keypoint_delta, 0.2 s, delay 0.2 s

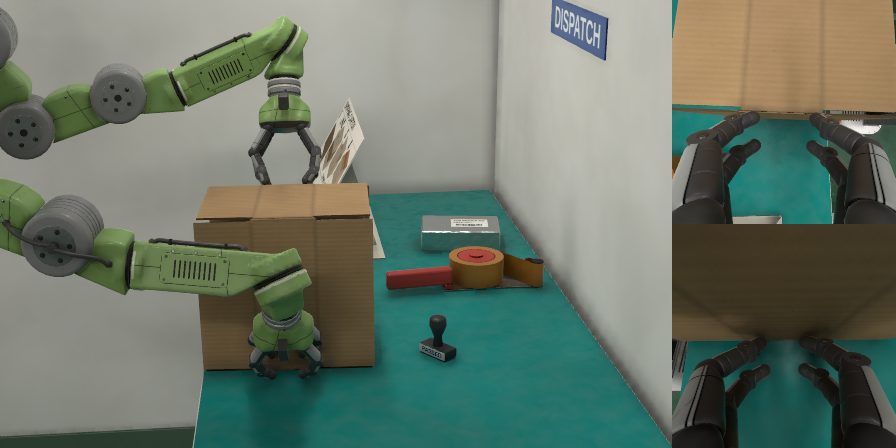R -97 735 1457, -1 82 57, 100 0 2, 34, tips 19 -26 147, 18 25 147, -18 25 147, -18 -25 147. L -100 497 1701, 1 90 -44, -100 0 -1, 55, tips 18 36 147, 18 -35 147, -18 -36 146, -18 35 147. Base. Camera 765, -1 32 95, 100 2 0

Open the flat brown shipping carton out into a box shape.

R483476493508500510541482510t500492500i500513500m500509500r500491500 L484505504509503491536483490t500509501i500490500m500492500r500508500 B500500500
